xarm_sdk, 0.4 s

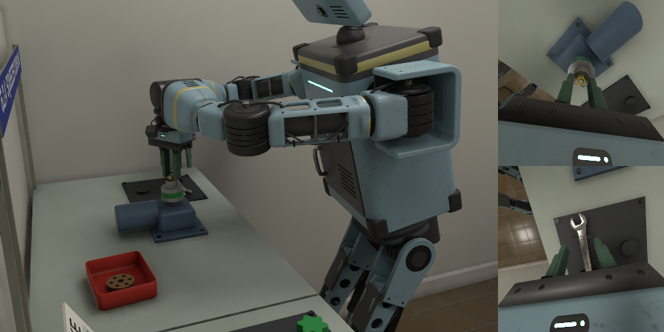R 463 -315 96, -5 31 -95, 99 17 0, 48. L 504 -73 153, 0 0 -100, 68 -73 0, 26. Base. Camera 575 1161 570, -21 -93 -31, -98 22 0
right.set_servo_cartesian([463.3, -314.5, 95.8, 179.8, -18.2, 99.9])
right.set_gripper_position(373)
left.set_servo_cartesian([504.2, -72.9, 152.7, 179.9, 0.1, 43.2])
left.set_gripper_position(203)
base.move(0.0, 0.0, 0.0)

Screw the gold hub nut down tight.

right.set_servo_cartesian([463.4, -314.5, 95.5, 179.8, -18.2, 99.9])
left.set_servo_cartesian([504.3, -73.0, 151.6, 179.9, 0.2, 82.2])
base.move(-0.2, 0.0, 0.0)
